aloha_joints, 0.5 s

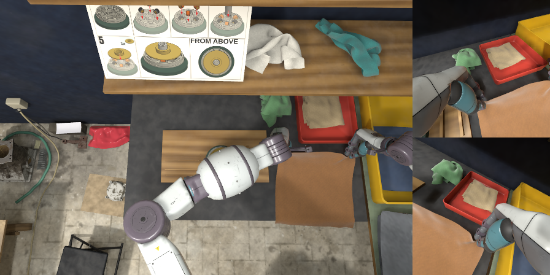R joints 115 39 -105 87 85 -57 43, 798 -137 80, -36 7 -93, 92 19 -34, 0, tips 21 51 153, 34 62 155, 6 64 154. L joints 96 47 -81 101 65 -65 77, 756 120 83, -24 -40 -88, -92 -18 34, 0, tips 20 -50 154, 30 -64 155, 6 -61 155. Torso joints 452. Base. Camera 458 383 1209, 25 5 -97, 19 -98 0
[1.679, 0.819, -1.406, 1.759, 1.141, -1.133, 1.337, 0.00, 0.020, -0.050, 0.154, 0.030, -0.064, 0.155, 0.006, -0.061, 0.155, 2.016, 0.684, -1.834, 1.520, 1.475, -0.993, 0.746, 0.00, 0.021, 0.051, 0.153, 0.034, 0.062, 0.155, 0.006, 0.064, 0.154, 0.452, 0.000, 0.000, 0.000]

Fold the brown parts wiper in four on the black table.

[1.650, 0.897, -1.426, 1.975, 0.968, -1.136, 1.504, 0.00, 0.024, -0.073, 0.145, 0.029, -0.047, 0.148, 0.007, -0.055, 0.151, 2.041, 0.810, -1.872, 1.769, 1.292, -0.933, 0.932, 0.00, 0.024, 0.073, 0.145, 0.029, 0.046, 0.148, 0.006, 0.058, 0.151, 0.452, 0.000, 0.000, 0.000]
